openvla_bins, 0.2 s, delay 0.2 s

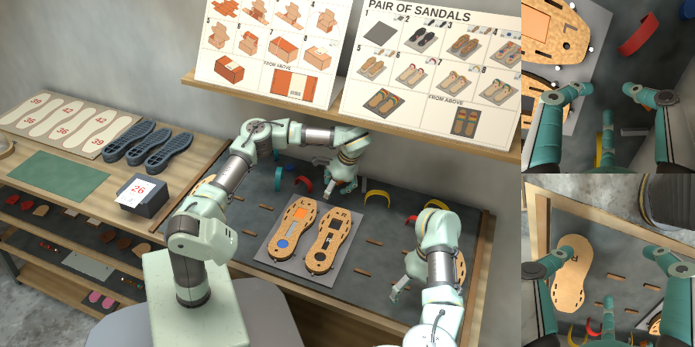R 387 293 1168, 3 75 67, -80 -38 46, 110, tips 0 -63 147, 55 31 147, -55 32 146. L 229 49 1494, -16 62 76, -43 -74 52, 49, tips 0 33 146, 28 -16 146, -28 -16 146. Base. Camera 1076, -2 -76 -65

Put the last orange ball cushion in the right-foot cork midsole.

128 128 128 128 128 128 198 128 128 128 128 128 128 128 128 128 135 119 143 117 146 131 88 128 128 128 128 128 128 128 128 128 128 128 128
